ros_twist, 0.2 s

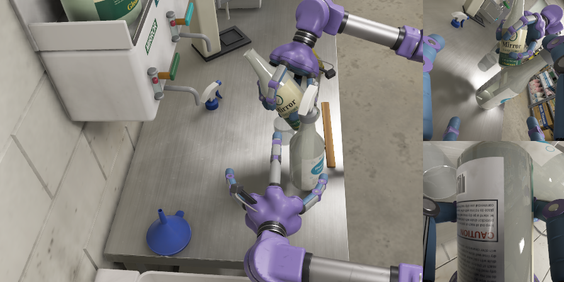R 701 -439 170, 45 65 -62, 35 51 79, 64, tips 0 -56 177, 54 1 177, 1 28 172, -22 -1 174. L 714 -212 165, -9 -97 -24, -7 -24 97, 195, tips 0 110 179, 110 0 179, 0 -110 179, -110 0 179. Camera 728 505 1093, 11 -67 -73, -99 -3 -13

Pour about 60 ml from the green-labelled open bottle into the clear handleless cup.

right_twist: {linear: {x: -0.210, y: 0.003, z: -0.084}, angular: {x: 0.12, y: 0.66, z: 0.03}}
right_gripper: {position: 0.050}
right_thumb: {thumb_x: 0.000, thumb_y: 0.000, thumb_z: 0.000}
right_index: {index_x: 0.000, index_y: 0.000, index_z: 0.000}
right_middle: {middle_x: 0.000, middle_y: 0.000, middle_z: 0.000}
right_ring: {ring_x: 0.000, ring_y: 0.000, ring_z: 0.000}
left_twist: {linear: {x: 0.000, y: 0.000, z: 0.000}, angular: {x: 0.00, y: 0.00, z: 0.00}}
left_gripper: {position: 0.195}
left_thumb: {thumb_x: 0.000, thumb_y: 0.000, thumb_z: 0.000}
left_index: {index_x: 0.000, index_y: 0.000, index_z: 0.000}
left_middle: {middle_x: 0.000, middle_y: 0.000, middle_z: 0.000}
left_ring: {ring_x: 0.000, ring_y: 0.000, ring_z: 0.000}
